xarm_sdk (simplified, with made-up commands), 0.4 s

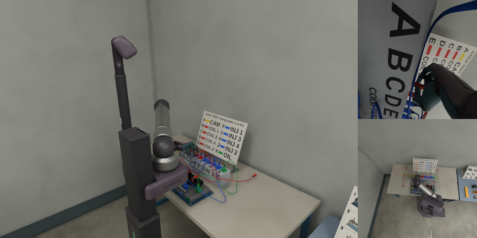R 504 234 116, 34 -85 -40, 94 33 10, 1, tips 16 35 106, 19 57 108, 7 45 63, -10 43 56, -22 42 51. Base. Camera -483 -868 903, 57 76 -32, 79 -61 -4
arm.set_servo_cartesian([504.2, 233.7, 116.4, 166.4, 65.9, 96.9])
arm.set_gripper_position(10)
arm.move_thumb(15.6, 34.9, 105.5)
arm.move_index(18.8, 56.8, 107.9)
arm.move_middle(6.6, 45.4, 62.6)
arm.move_ring(-10.0, 43.2, 56.0)
arm.move_little(-22.2, 42.0, 51.0)
base.move(0.0, 0.0, 0.0)

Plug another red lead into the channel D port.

arm.set_servo_cartesian([502.7, 232.6, 108.1, 167.9, 66.0, 98.3])
arm.set_gripper_position(0)
arm.move_thumb(19.1, 51.6, 96.4)
arm.move_index(22.3, 39.1, 95.4)
arm.move_middle(6.6, 44.6, 62.5)
arm.move_ring(-9.8, 43.4, 55.3)
arm.move_little(-21.9, 41.9, 51.2)
base.move(-0.1, 0.0, 0.0)
